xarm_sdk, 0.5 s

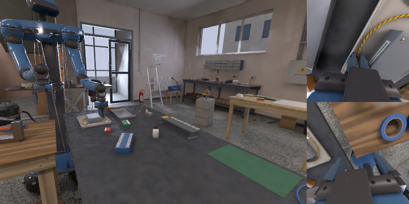R 566 71 156, 0 0 -100, 0 -100 0, 94. L 544 434 16, 0 0 -100, 49 -87 1, 14. Base. Camera 1792 373 411, -90 36 -22, 37 93 3
right.set_servo_cartesian([566.0, 70.7, 156.4, -180.0, 0.0, 0.0])
right.set_gripper_position(850)
left.set_servo_cartesian([543.6, 434.1, 16.0, 179.7, -0.1, 29.4])
left.set_gripper_position(125)
base.move(0.0, 0.0, 0.0)

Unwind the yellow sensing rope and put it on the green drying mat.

right.set_servo_cartesian([566.3, 71.1, 156.2, -180.0, 0.0, 0.0])
left.set_servo_cartesian([542.9, 434.0, 13.5, 179.9, 0.1, 29.4])
left.set_gripper_position(0)
